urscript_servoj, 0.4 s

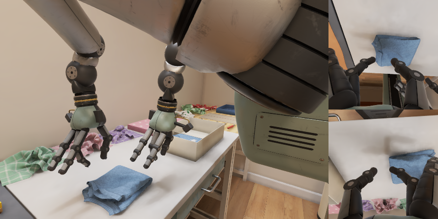R joints 115 9 -108 126 -66 5 114, 374 -2 98, 11 2 -99, -2 100 1, 28, tips 0 -23 145, 23 100 132, 0 22 146, -23 103 129. L joints 117 28 -122 104 -69 29 -108, 482 160 111, -19 -1 -98, 1 -100 1, 36, tips 0 28 145, 23 -103 129, 0 -26 147, -23 -100 131. Torso joints 648. Base. Camera 66 456 352, 54 -82 -19, -83 -55 5
servoj([2.0001, 0.1642, -1.8900, 2.2054, -1.1580, 0.0955, 1.9928]) # right
rq_move(199) # right
set_thumb([0.000, -0.023, 0.145]) # right
set_index([0.023, 0.100, 0.132]) # right
set_middle([0.000, 0.022, 0.146]) # right
set_ring([-0.023, 0.103, 0.129]) # right
servoj([2.0416, 0.4936, -2.1348, 1.8138, -1.2060, 0.5045, -1.8873]) # left
rq_move(183) # left
set_thumb([0.000, 0.028, 0.145]) # left
set_index([0.023, -0.103, 0.129]) # left
set_middle([0.000, -0.026, 0.147]) # left
set_ring([-0.023, -0.100, 0.131]) # left
set_torso([0.648])
set_base([0.000, 0.000, 0.0000])

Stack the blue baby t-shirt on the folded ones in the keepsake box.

servoj([2.0003, 0.1649, -1.8897, 2.2067, -1.1578, 0.0950, 1.9934]) # right
rq_move(198) # right
set_thumb([0.000, -0.024, 0.145]) # right
set_index([0.023, 0.103, 0.128]) # right
set_ring([-0.023, 0.102, 0.129]) # right
servoj([2.0054, 0.3554, -2.1012, 1.6856, -1.2185, 0.5534, -1.8648]) # left
rq_move(182) # left
set_thumb([0.000, 0.027, 0.145]) # left
set_middle([0.000, -0.025, 0.147]) # left
set_ring([-0.023, -0.104, 0.128]) # left
set_base([0.000, 0.000, -0.0001])
